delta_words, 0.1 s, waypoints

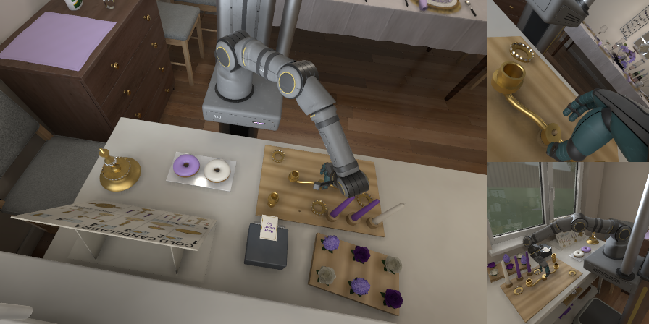R 323 756 393, 0 100 0, 16 0 99, 46, tips 12 10 104, 18 68 105, 3 68 106. Base. Camera 1597, 4 86 52, 100 -5 0

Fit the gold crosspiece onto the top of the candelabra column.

R down 21 near 1 cw 1 close 8t500503500i500498500m500497499 B500501500
